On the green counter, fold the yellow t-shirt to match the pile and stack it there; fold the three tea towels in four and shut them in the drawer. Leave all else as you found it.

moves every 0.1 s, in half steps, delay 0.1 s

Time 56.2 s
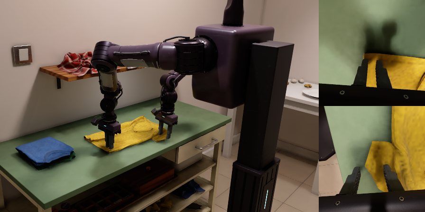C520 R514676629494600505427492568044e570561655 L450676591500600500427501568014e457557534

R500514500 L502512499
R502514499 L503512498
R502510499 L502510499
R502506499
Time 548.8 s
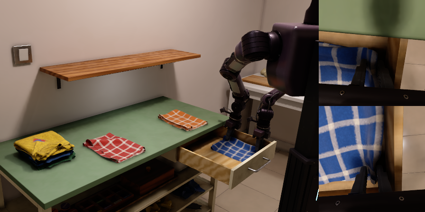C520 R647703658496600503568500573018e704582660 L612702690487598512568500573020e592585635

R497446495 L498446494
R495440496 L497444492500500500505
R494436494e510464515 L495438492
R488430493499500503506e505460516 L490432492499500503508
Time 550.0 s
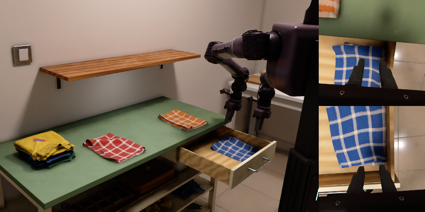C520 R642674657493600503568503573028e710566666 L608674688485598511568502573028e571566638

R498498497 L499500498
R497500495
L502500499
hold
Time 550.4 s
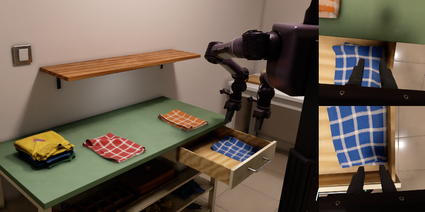C520 R642674656493600503568503573028e709567666 L608674688485598511568502573028e572566638

hold
hold
R484480498500500500503 L485480495498500501503
R467464498499500503506 L469464496499500503506
R446466502499502503500 L452464503499500503500
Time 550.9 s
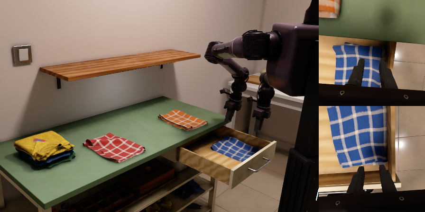C520 R641672656493600502568503573028e709566666 L607672688484598510568503573028e571566638

R429476508499502503509e442492500 L437476510499502503503
R416482517498502501500 L424482523
R407484523 L416486529498502501503
R406486524501504502500 L416486529499504503500e485484495
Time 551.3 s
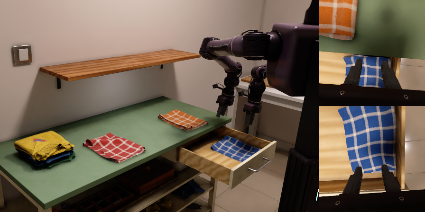C520 R626667659491600502569505572037e697564666 L593667691483598511569504573036e563561635

R410488523501504504505 L422488530499504503503e491486497
R427490520 L435490526499502503500e501494502
R445492515499502503500 L450492519499502503500
R468496509 L473494510
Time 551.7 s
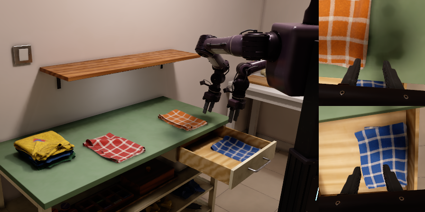C520 R606664664490599501570506571042e681565661 L576665698481598510570506571042e560558634

R489498502501502502500 L489496502
L500496500
hold
hold
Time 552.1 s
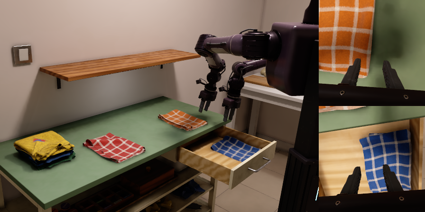C520 R601664665489599501571507570042e677565660 L572664699481598510571507570042e560557634

hold
hold
R502498499
hold
hold
L503498498
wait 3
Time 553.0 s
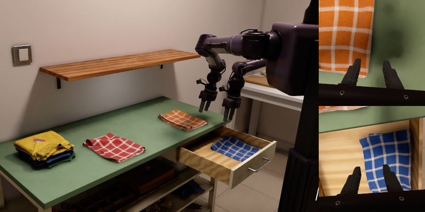C520 R601664665489599502571507570042e677565660 L572664699481598510571507570042e560558634

B505503501
B514507503
L500500500 B524513505
B531517507
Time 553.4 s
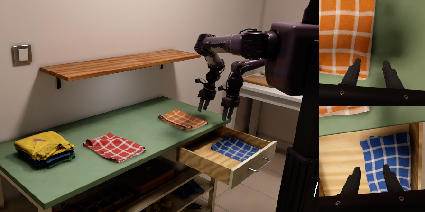C520 R599663668489599502571507570042e675565662 L569663702481598510570507571042e558558636

B536520508
B539521509
B539522509
R504496495 B537520508
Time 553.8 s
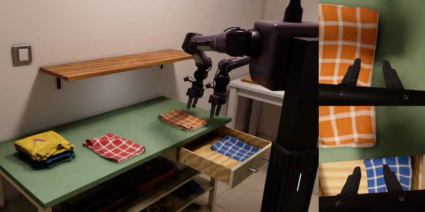C520 R583664681489599501569507572042e661565675 L553664714481598509568507573042e545558647

B531517507
B524513506
B515509504
B507503501
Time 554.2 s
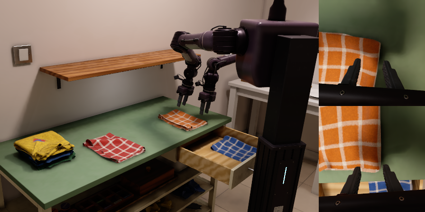C520 R571664690489599501568507573042e648565688 L540664723481598509567507574042e532557656

hold
hold
hold
hold
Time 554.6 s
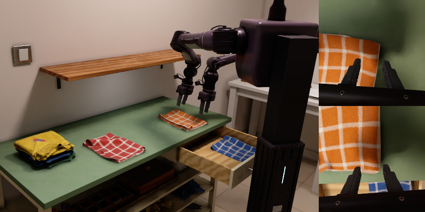C520 R571664691489599501567507573042e647565689 L540663723480598509567507574042e531557657

hold
hold
hold
hold
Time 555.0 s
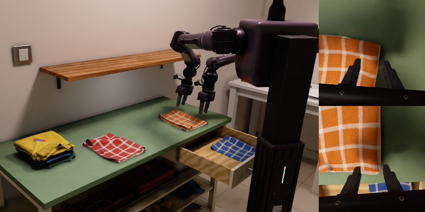C520 R571664691489599501567507574042e646565689 L540664724481598509567507574042e531558657

hold
R504510499 L502508499
R507524500 L503522501
R510538501 L504536502
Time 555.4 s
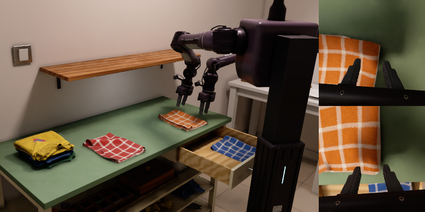C520 R571666691489599501568507573042e646565689 L540666724480598509567507574042e531558658

R511546502 L502544503
R511544502 L504544502501502502500
R510536501 L503536501
R504526499 L502524499
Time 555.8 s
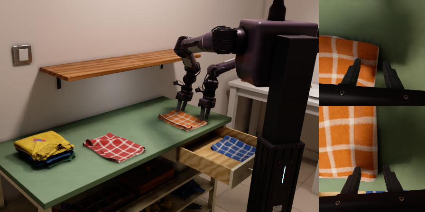C520 R573675692489599501567507573042e646571687 L540675725480598509567507574042e536564659

R503518498 L502516499
R502510499 L502510496
R502506499 L502506496
R503502498
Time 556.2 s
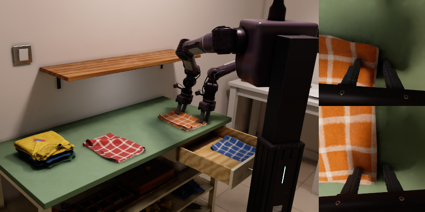C520 R573679692489599501567507574042e645573686 L540679725480598509567507574042e538567659

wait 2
R502502499500500500497 L501500497500500500497
R501502497500500500494 L499500496500500500494
R499500496 L498498494
R498500494500500500491 L497498492
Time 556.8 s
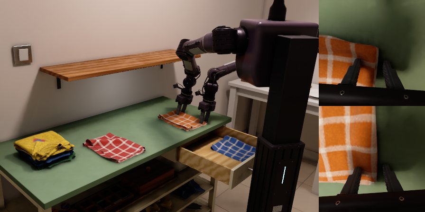C520 R573679692489599501567507574042e645574685 L540679725480598510567507574042e538568659

L497500495500500500493
R502502496502500499497 L499500496500500500493
R499502496 L499498496
R501502497500500500496 L499500496500500500497
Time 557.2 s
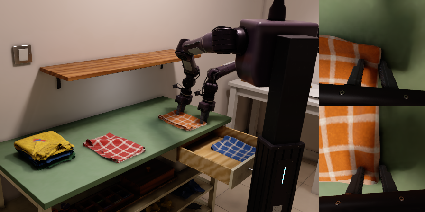C520 R572679691489599501567507574030e645574685 L539679724480598509567507574029e537567659

R499502496 L499500496
R501502494500502500496 L499500496500500500496
R501502494 L498500494
R501502494500500500495 L498500494500500500496
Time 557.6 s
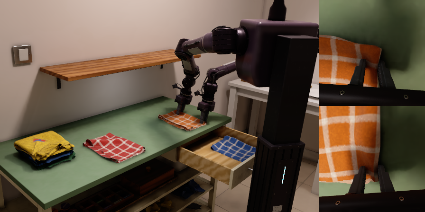C520 R572679691489599500568507573023e644574685 L539679723480598509567507574023e537567659

R498502494 L497500492
R497502492500500500495 L496500493500500500496
R496502491 L496500493
R495502489500498500492 L498500494500500500492
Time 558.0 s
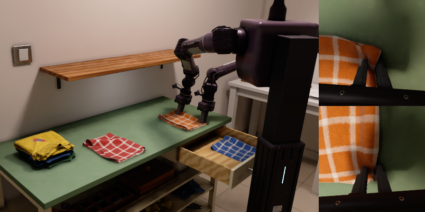C520 R572679690489599501568507573016e644574685 L538679723480598509567507573015e536567658

R495502489500498500492 L495500492500500500492
R494504487499500503495 L495500492
R495504489
R495504489498500501500 L497500495
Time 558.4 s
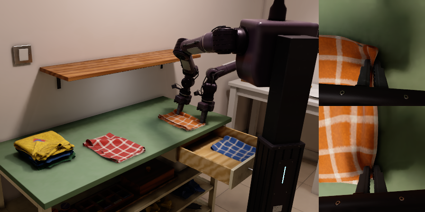C520 R571679690489599501568506573006e643574684 L538679722480598509568507573006e534567657

R495502492
R496500493 L498496497
R498498494 L498494497
R499494496 L499492498
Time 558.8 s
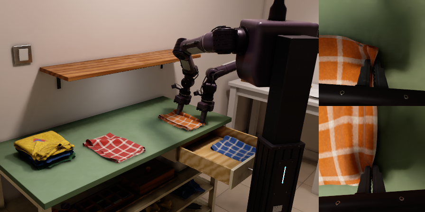C520 R570679689489599501568507573003e643574684 L537679721481598509568507573006e534566657

L502492499
R502498496
hold
hold
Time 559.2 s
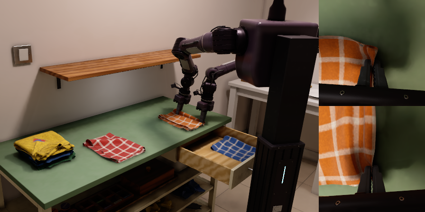C520 R570678689489599501568507573003e643574684 L537678721480598509567507574006e533566657

R502492496502500499500e494490499 L502490496
R501482494 L501480494503500501500
R502468492503500501500 L500468493
R502458489503500501500 L501458490503500501500
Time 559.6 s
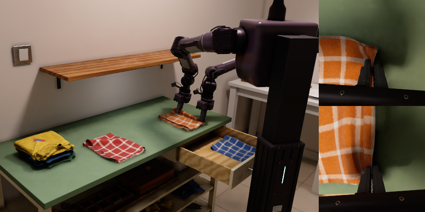C520 R570676688489599502568506573003e643572685 L537675721480598510568506574006e531564656

R503450491 L501450487
R502450489502500499500 L500450488502500499500
R500468493 L502468492502500499500
hold
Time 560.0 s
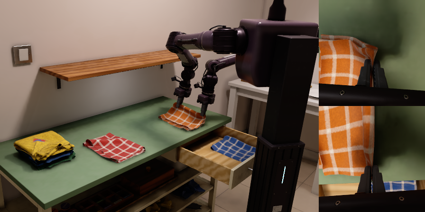C520 R569665686489599503568505573003e645567688 L536665719481597512568504574006e525558653

hold
L502498499
hold
hold
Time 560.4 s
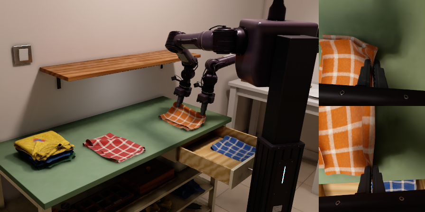C520 R569665686489599503568505573003e645567688 L537665719481597512568504573006e524557653

R505498497
hold
R504498499
hold
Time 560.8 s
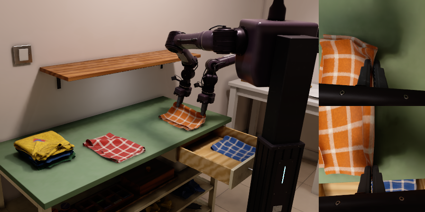C520 R570665686489599503568505573003e645567688 L537665719481597512568504574006e524557653

hold
hold
R503478493502500499500 L502478492
R504456488 L501456487503500501500
R506448484503500501500e505470511 L503448483e482468488
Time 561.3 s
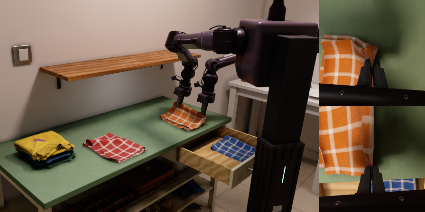C520 R570664686490599504568504573003e645566688 L537663718481597512568504573006e523556652

R510450479504500502500 L509448477
R516448473 L515446471501500502500
R521446470501500502500 L517446467502500503500
R521446467501500502500 L519446466
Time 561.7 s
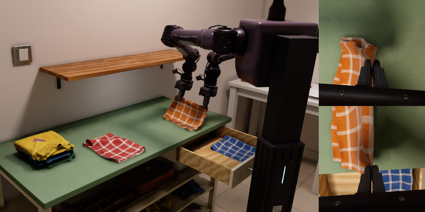C520 R571652681489599506568503573003e648560691 L538652714480597514568503574006e518549648

R521446467501500502500 L520446465501500502500
R521452470501500502500e511464509 L521452467501500502500
R520460472501500502500e504456507 L519460471502500503500
R516472477501500502500e502470503 L515470478
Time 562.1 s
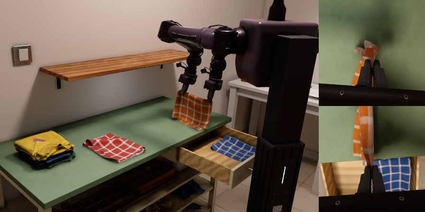C520 R576641675487599507568504573003e651554694 L542641706479597515568503574006e514544644

R512482485501500502500 L509480485501500502500
R506490494
hold
hold
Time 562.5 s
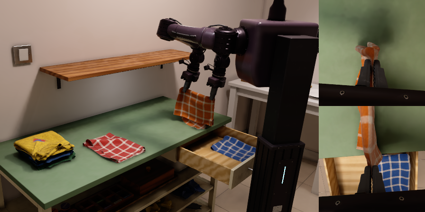C520 R578637672486599508568504574003e652550694 L543636703478596517568503574006e513542642

R503498498
hold
hold
hold
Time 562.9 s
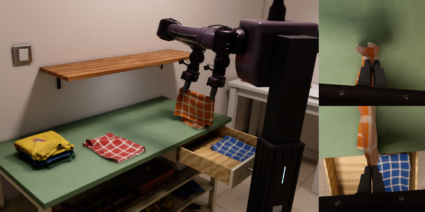C520 R578637672486599508568504574003e652550694 L543637703478596516568503574006e513542642

hold
hold
hold
hold
